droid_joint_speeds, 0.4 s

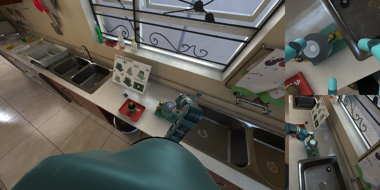R joints 18 15 137 25 -96 152, 488 -82 246, 36 -9 -93, -88 -36 -30, 100, tips 0 -59 153, 51 29 153, -50 29 152. Torso joints 812. Base. Camera 99 29 799, 55 24 -80, 40 -92 0

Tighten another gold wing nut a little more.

[0.07, -0.04, 0.14, 0.16, -0.02, -0.10, 0.32, 0.000, 0.002, 0.000, 0.000, 0.000, 0.000, 0.000, 0.000, 0.000, 0.000, 0.000, 0.000, 0.000]
